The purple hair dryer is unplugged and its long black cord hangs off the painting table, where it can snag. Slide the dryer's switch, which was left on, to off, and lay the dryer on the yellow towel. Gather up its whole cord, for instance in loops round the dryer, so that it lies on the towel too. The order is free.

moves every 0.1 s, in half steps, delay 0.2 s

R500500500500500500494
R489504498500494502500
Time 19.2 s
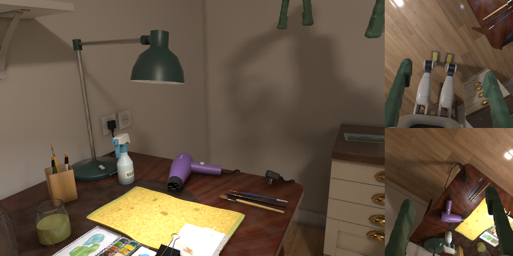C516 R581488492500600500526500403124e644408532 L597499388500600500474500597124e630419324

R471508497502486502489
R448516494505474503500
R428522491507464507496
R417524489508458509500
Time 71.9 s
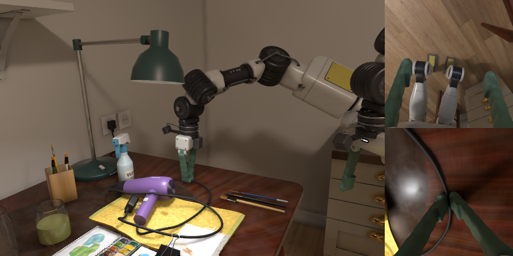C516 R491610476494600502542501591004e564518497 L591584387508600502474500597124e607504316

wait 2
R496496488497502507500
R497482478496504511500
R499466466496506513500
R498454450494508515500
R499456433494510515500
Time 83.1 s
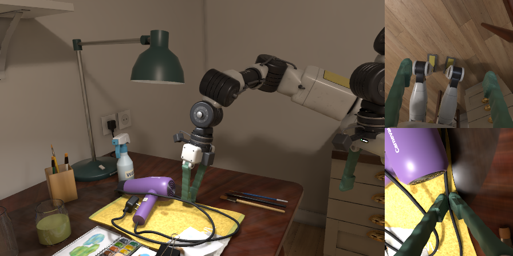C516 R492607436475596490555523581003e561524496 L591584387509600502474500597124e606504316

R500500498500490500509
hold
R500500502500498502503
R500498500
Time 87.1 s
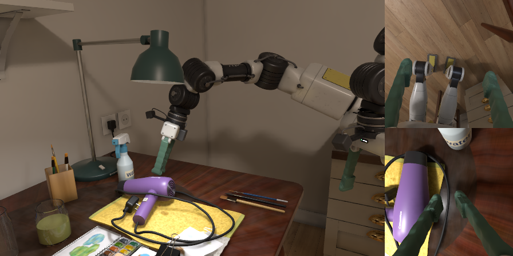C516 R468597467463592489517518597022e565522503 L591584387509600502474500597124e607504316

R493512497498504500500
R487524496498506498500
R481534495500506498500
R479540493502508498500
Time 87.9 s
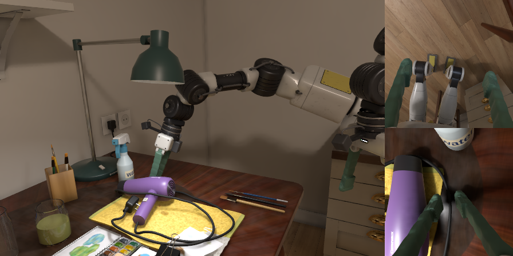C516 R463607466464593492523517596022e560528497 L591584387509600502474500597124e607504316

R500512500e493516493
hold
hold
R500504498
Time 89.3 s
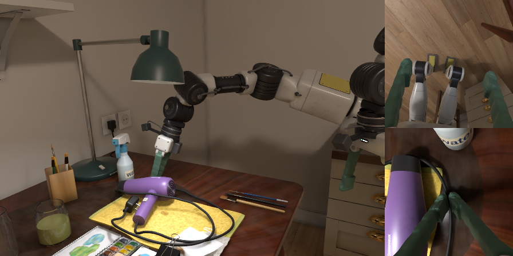C516 R463606466463592491523519595002e560530499 L591584387509600502474500597124e607504316

hold
R500500500
hold
R500490500500498500500
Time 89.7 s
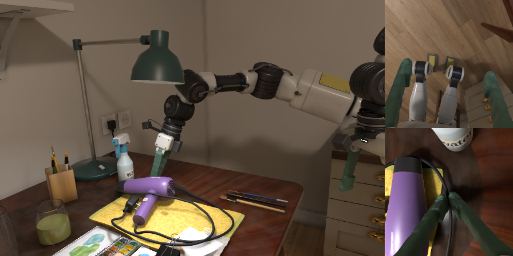C516 R463605466463592490523520595002e560530500 L591584387509600502474500597124e607504316

R498478502498496500500
R496464503498496502500
R494456501497494505500
R491448495497492507500
R490446489495492509500
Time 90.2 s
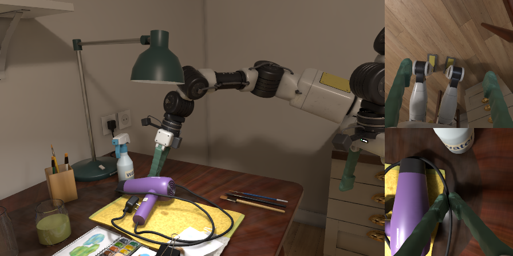C516 R462600466462592488521521596002e562527500 L591584387509600502474500597124e607504316

R486444478496490511500
R483446472496488513500e504490501
R478452463497486517500
R475462459497486517500
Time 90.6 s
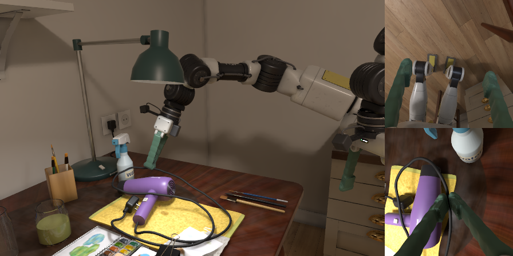C516 R460588463457588483512525596002e563523500 L591584387509600502474500597124e607504316

R472472454497486517500
R472484452496488515500
R475500455498490512500
R478512461498492511500
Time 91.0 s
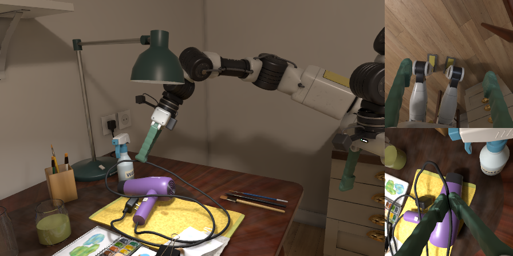C516 R455581454449583476499527596002e563523499 L591584387509600502474500597124e606504316

R483524472
R489530482499498504500
R492530487
R495530493498500500500
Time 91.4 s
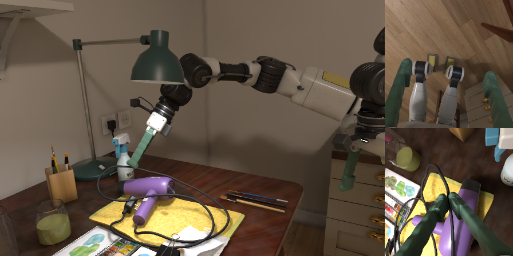C516 R450584447445579473493528596002e561526498 L591584387509600502474500597124e606504316

R497524494
R497518496
R499510496
R500504498
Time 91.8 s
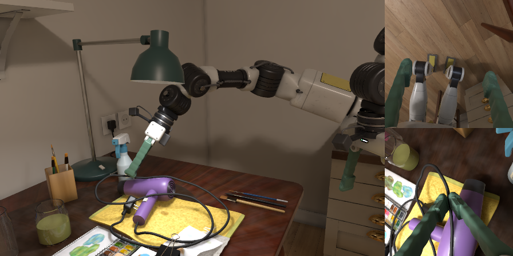C516 R449590445445579472493529595002e560529498 L591584387509600502474500597124e606504316

hold
hold
R496502499
R491504493500500500510e492512487
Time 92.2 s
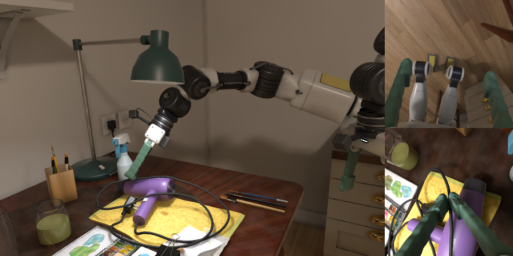C516 R449590445445579472493529595002e560529498 L591584387509600502474500597124e606504316

R488502490502500500508e483530480
R489504494500500500518e483542484
R496506499500500498500e488532490
Re495518495
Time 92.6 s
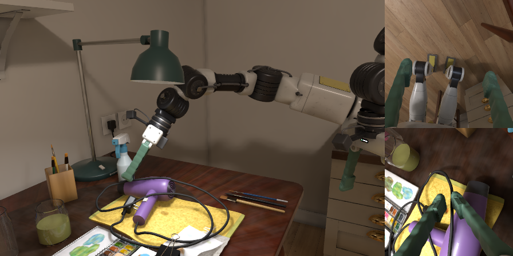C516 R447591444445579472493529596010e557534494 L591584387509600502474500597124e606503316

hold
R500494498
R502490502
R507482503
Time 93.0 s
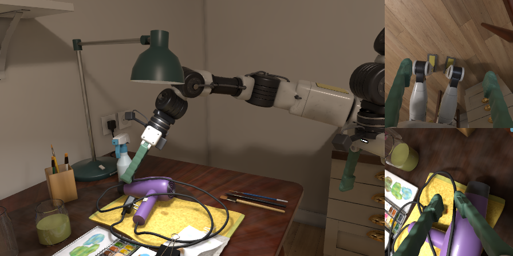C516 R447591444446579472493529595020e557536494 L591584387509600502474500597124e607504316

R511466506
R517452507500500500503
R529448503500500498500
R540456496499502496505e511482520
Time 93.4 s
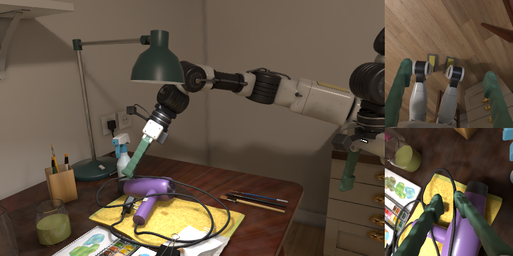C516 R449584445445579472493529595020e558533496 L591584387509600502474500597124e607504316

R558474481499502494500
R576490466496502490500
R586500456496502488500e519478531
R589502451496502488505e520470523
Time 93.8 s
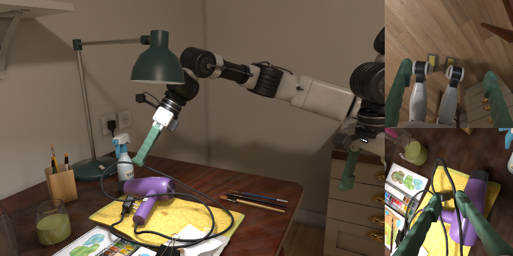C516 R461578441448581472496530595025e561530501 L591584387509600502474500597124e606504316

R591504451496504488500e519466515
R590506453498504488500e516472510
R575504462496502488500e511478504
R556504473496500490500e509484503
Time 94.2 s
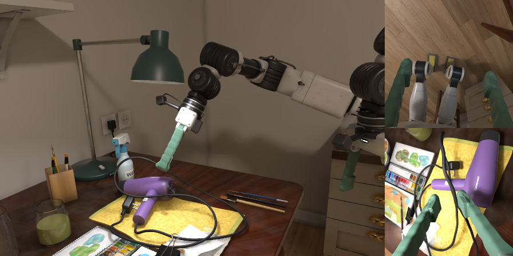C516 R480578431453583471501533595030e565523506 L591584387509600502474500597124e606503316

R528502485499500494500
R509502494
hold
hold
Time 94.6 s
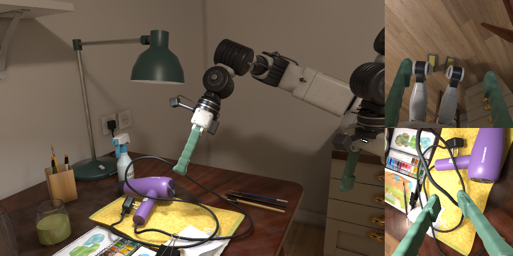C516 R488579427456585471503533594030e566521506 L591584387509600502474500597124e606504316

hold
R502502498504492499500
R501502496508482501500
R501502496512474502500
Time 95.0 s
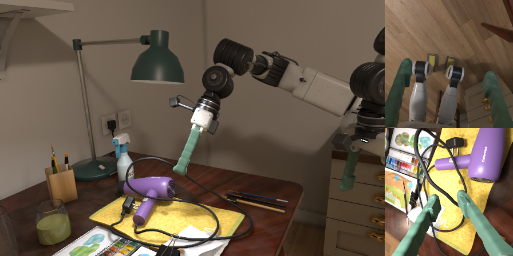C516 R488579427457586471501533595030e566521505 L591584387509600502474500597124e607504316

R504504497514470502496
R503504495516468501500
R502504498516470501479
R500504500512476500500
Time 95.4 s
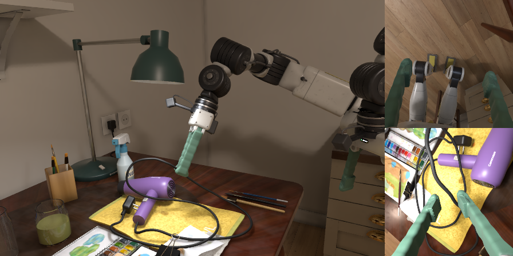C516 R489580426462588471480523595026e566518502 L591584387509600502474500597124e607504316

R499504506508484501481
R496504511
R496504513
R495504509
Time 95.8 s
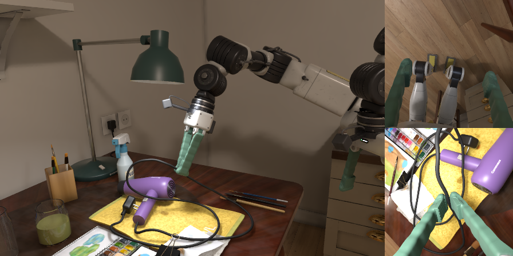C516 R488581427465590473468516593005e566517500 L591584387509600502474500597124e606504316

R499504504
hold
hold
hold
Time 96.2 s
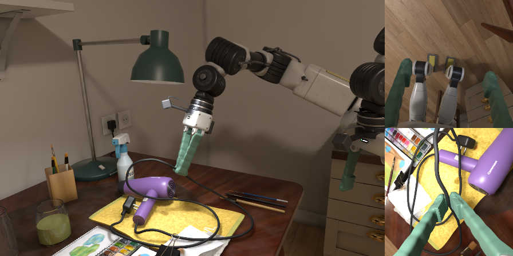C516 R488581428465590473468516593005e566517501 L591584387509600502474500597124e606504316

R486500502498502502500
R468502505497504505500
R453504510493504505500e490520500
R439504512491506508500
R429504513489508510500
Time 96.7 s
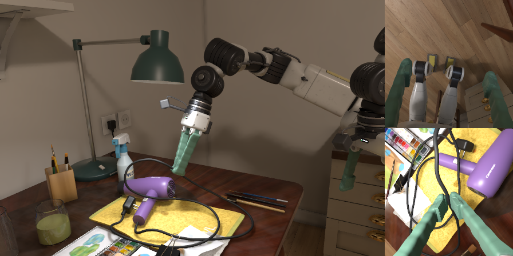C516 R484581429463589472469517594005e565519500 L591584387509600502474500597124e606504316

R425504512490508514500
R423510510490508514500
R423516510488510516500
R426520508488508516500
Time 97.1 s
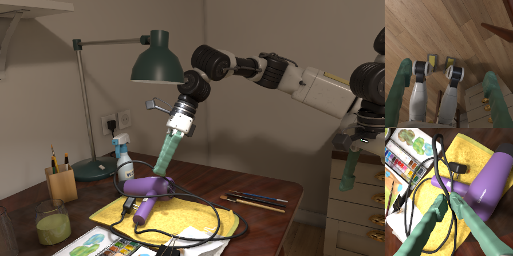C516 R469583432456584468473522594005e563523499 L591584387508600502474500597124e607504316

R428522505491508518500e486540504
R434524504491508518500e486546498
R441526501492506515500
R452530504494504513500
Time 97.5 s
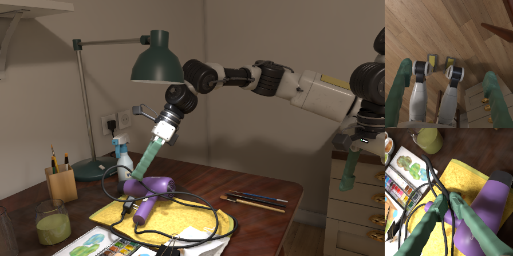C516 R453587433445576465476526593005e559531498 L591584387508600502474500597124e607504316

R462530502496504511500
R472532502497504509500
R480532503501502506500
R486526502501500504500
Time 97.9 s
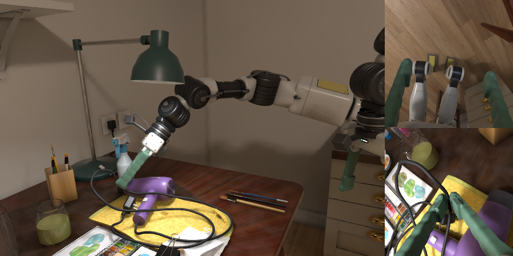C516 R444593434438570464477528593005e557537497 L591584387509600502474500597124e607504316

R490518500501500504500
R496510499
hold
hold
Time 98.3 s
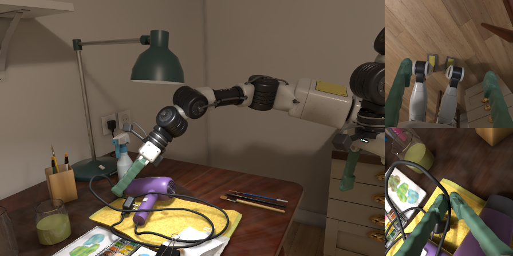C516 R441598434436568464476526593005e557540497 L591584387509600502474500597124e607504316

R503496504497504496500
R508492509494510491500
R512486512492514487500
R514486512492516485510
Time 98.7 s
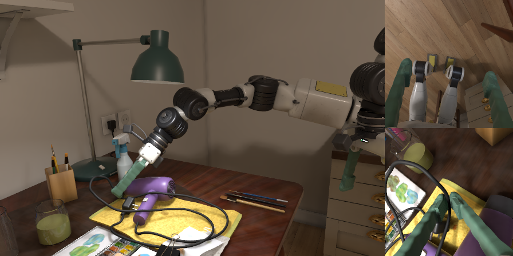C516 R441597435437569465479528594005e557539497 L591584387509600502474500597124e607504316

R512486512492516485500
R511490506494512487529
R507490503497506492500
R502492500
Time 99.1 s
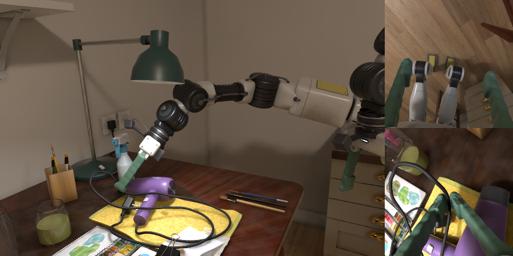C516 R444595437440573467492536593013e557537496 L591584387509600502474500597124e607504316

R500496500
R500498498
hold
hold
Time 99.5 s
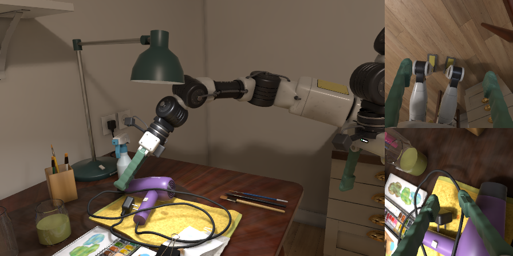C516 R444593437441574467495537593034e557536495 L591584387509600502474500597124e607504316

hold
hold
hold
R502488502
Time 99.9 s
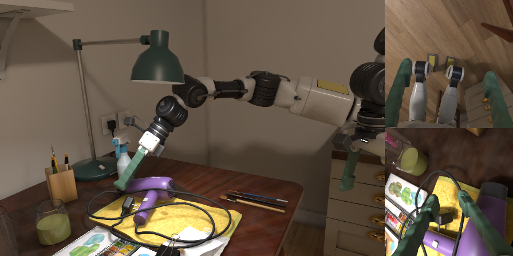C516 R444593437441574467495536593034e557536495 L591584387509600502474500597124e607504316

R507474505
R513458506500502500500
R521454505
R534460499499502496500e511480517
R551474490501502492500e511484518
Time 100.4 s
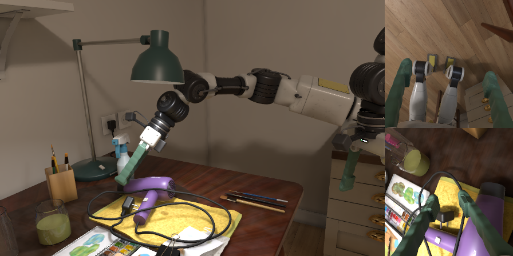C516 R446587438441574468495537593034e559531497 L591584387509600502474500597124e607504316

R568490479502504488500
R581500473502504486500
R584500468501506484500
R586502468503506483497
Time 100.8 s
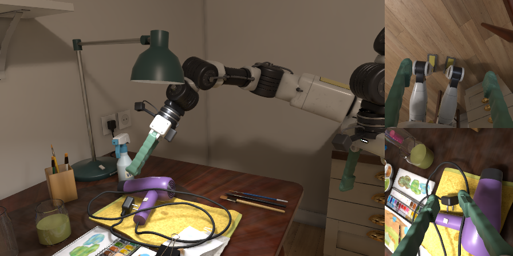C516 R458582435445578470500536593034e562528501 L591584387509600502474500597124e606504316

R585504462503506483500e503486493
R583510460504506485500e500488488
R581512459504508485500e503478483
R576512457504508485500e504472477
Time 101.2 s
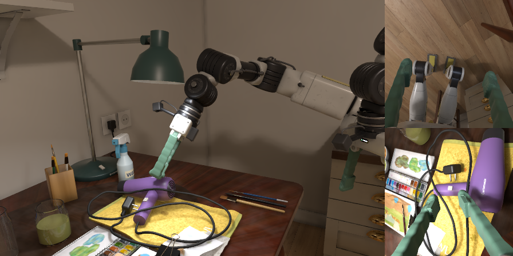C516 R476583428452583473508534594031e563524501 L591584387509600502474500597124e606504316

R563508464502506489500e505474481
R549508474501506492500e506478487
R526504488
hold
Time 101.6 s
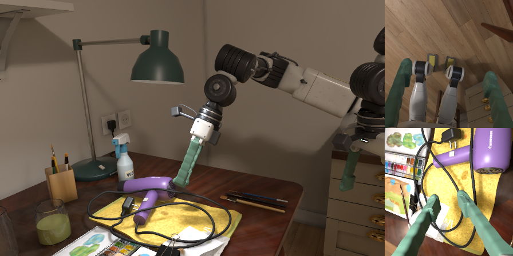C516 R491585420457587478515532594031e564519497 L591584387509600502474500597124e606504316

R500500500
hold
R502502500500500498497
R508508499497508494500
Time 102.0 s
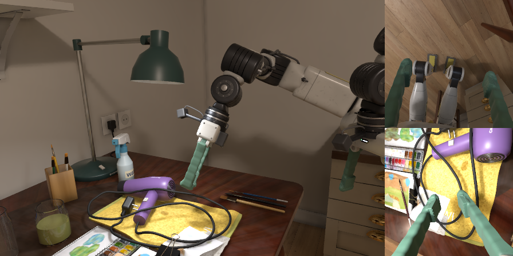C516 R493585419458588478517532593031e564519497 L591584387509600502474500597124e606504316

R514514498492516491495
R521518495490522485500e502496500
R528522496487528482500e502496502
R530524495487530480500e498504498
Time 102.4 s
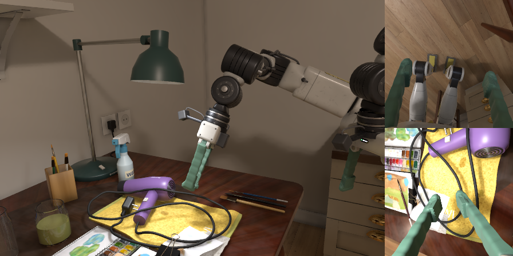C516 R495587418461589478526534590026e564519497 L591584387509600502474500597124e606504316

R530526495488530478496
R530526495488530478500
R529526493489528480500
R521528495491522483500
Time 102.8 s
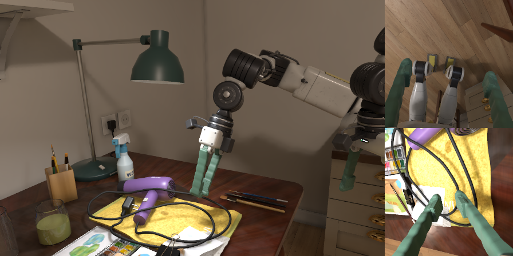C516 R502592417470592477550536579022e563520497 L591584387509600502474500597124e606504316

R511530494494516487500
R501532494497508492500
R495532493500502498490
R495526493
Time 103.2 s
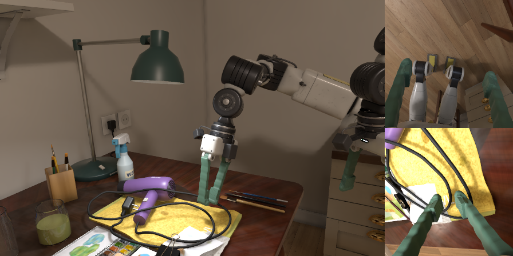C516 R506599416476594475565534568022e562524496 L591584387509600502474500597124e606504316

R497520494500500500500
R498510498
hold
R500500500
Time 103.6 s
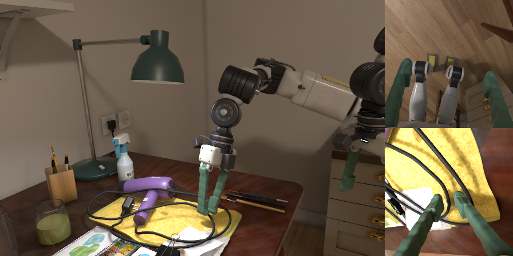C516 R505604415477594476566534568012e560526495 L591584387509600502474500597124e607504316

R500500498500500500488
hold
R500500500
hold
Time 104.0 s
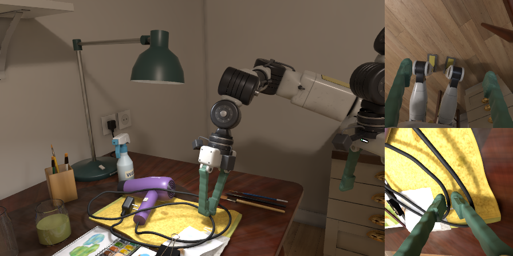C516 R504604415477594476565534568005e560526495 L591584387509600502474500597124e607504316

hold
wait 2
R500498500
R500496500
R502488502
